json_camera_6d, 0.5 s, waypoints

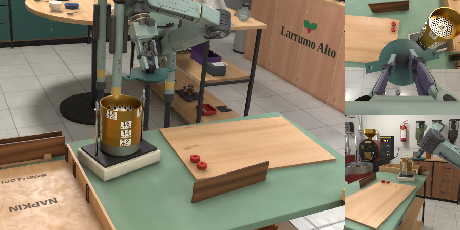R -77 -172 1614, 19 98 -9, -89 13 -43, 29. Base. Camera 805, 8 -90 -42
{"arm": {"position": [-0.077, -0.172, 1.614], "rotation": [0.410, -0.165, -0.897, -0.892, 0.135, -0.432], "gripper": 0.029}, "base": [0.000, 0.000, 0.000]}

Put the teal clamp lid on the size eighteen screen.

{"arm": {"position": [-0.096, -0.188, 1.607], "rotation": [0.439, -0.173, -0.882, -0.873, 0.147, -0.464], "gripper": 0.000}, "base": [0.000, 0.000, 0.000]}
